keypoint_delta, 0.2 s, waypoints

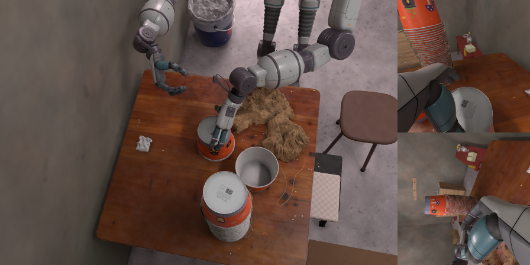R -193 1247 781, 89 -15 -43, -29 56 -78, 36, tips 21 29 153, 30 86 154, 6 86 155. L -80 1441 664, -41 91 4, 11 0 99, 119, tips 21 34 140, 30 -148 142, 6 -148 143. Camera 1619, -9 91 41, 99 10 0

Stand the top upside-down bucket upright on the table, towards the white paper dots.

R500499500502500504499504496t500500500i500501500m500500500 L499536500497499500499499500t500498500i501502501m500501500
